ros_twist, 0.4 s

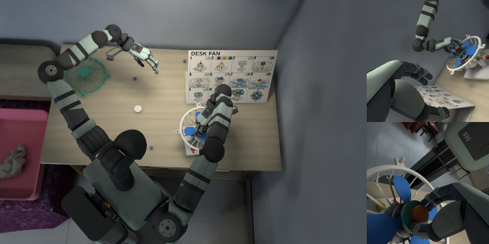R 482 3 182, -4 -1 -100, -100 -1 4, 32, tips 12 17 104, 20 61 105, 5 61 105, -8 33 55. L 462 336 313, 16 -36 -92, -33 86 -39, 53, tips 12 -6 104, 20 -72 105, 5 -72 105, -8 -34 55. Base. Camera -7 -260 1580, 29 23 -93, 71 -70 5

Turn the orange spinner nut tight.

right_twist: {linear: {x: 0.000, y: -0.001, z: -0.001}, angular: {x: -0.01, y: 0.00, z: -0.38}}
right_gripper: {position: 0.021}
right_thumb: {thumb_x: 0.000, thumb_y: 0.004, thumb_z: 0.000}
right_index: {index_x: 0.000, index_y: -0.003, index_z: 0.000}
right_middle: {middle_x: 0.000, middle_y: -0.016, middle_z: 0.000}
right_ring: {ring_x: 0.000, ring_y: 0.000, ring_z: 0.000}
left_twist: {linear: {x: -0.001, y: -0.001, z: 0.001}, angular: {x: 0.00, y: 0.00, z: 0.00}}
left_gripper: {position: 0.053}
left_thumb: {thumb_x: 0.000, thumb_y: 0.000, thumb_z: 0.000}
left_index: {index_x: 0.000, index_y: 0.000, index_z: 0.000}
left_middle: {middle_x: 0.000, middle_y: 0.000, middle_z: 0.000}
left_ring: {ring_x: 0.000, ring_y: 0.000, ring_z: 0.000}
cmd_vel: {linear: {x: 0.000, y: 0.000}, angular: {z: 0.000}}
